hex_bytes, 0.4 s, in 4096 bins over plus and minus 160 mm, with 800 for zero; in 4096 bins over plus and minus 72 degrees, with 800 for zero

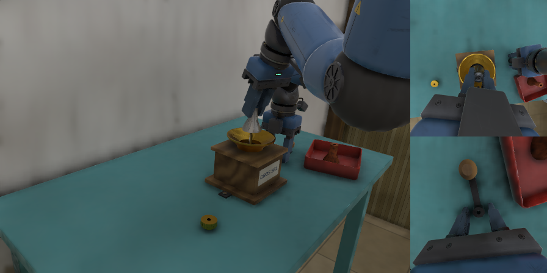R 223 374 855, 0 100 0, 78 0 -63, 42. L 119 203 717, -20 93 31, 84 0 54, 21. Base. Camera 391, 2 36 93, 100 -5 0

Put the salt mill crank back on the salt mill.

7FA8058167FF7FF7FDFFF767806987800800800FFB800800800
